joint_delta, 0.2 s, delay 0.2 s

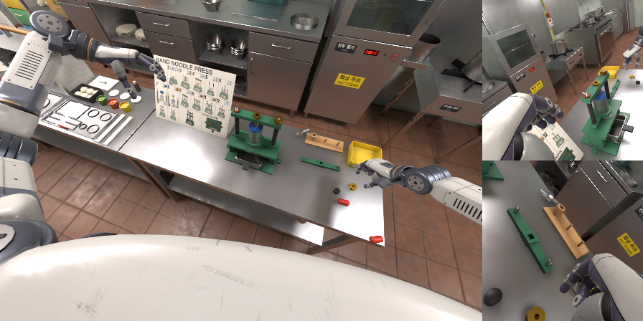R joints 42 71 -75 91 69 -23 7, 512 -409 855, 0 0 -100, 95 32 0, 29, tips 15 17 124, 15 77 125, 6 44 74, -10 40 66, -21 39 60. L joints 54 58 -33 67 116 -88 -44, 567 375 1143, -15 -42 -90, -59 76 -26, 90, tips 15 6 124, 20 -99 125, 4 -99 125, -12 -99 121, -28 -99 105. Torso joints 808. Base. Head 9 58. Camera 118 10 1505, 52 8 -85, 16 -99 0

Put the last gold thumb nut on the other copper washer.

R493494500493486508509501t500500500i500500500m500500500r500500500l499500500 L500500500500500500500501t500500500i500499500m500501500l500501500 B500500500 E500500
